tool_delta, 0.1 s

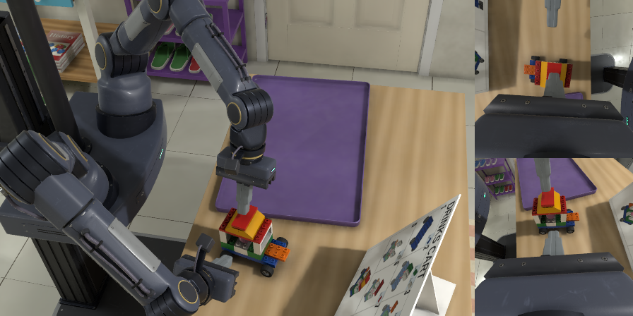R -91 973 688, 33 57 75, 91 0 -40, 0. L -53 941 800, -12 96 -26, -91 1 42, 0. Base. Camera 1093, -5 71 71, 100 7 0

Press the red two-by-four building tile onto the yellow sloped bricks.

R500500500 L500500500500482500500 B500500500
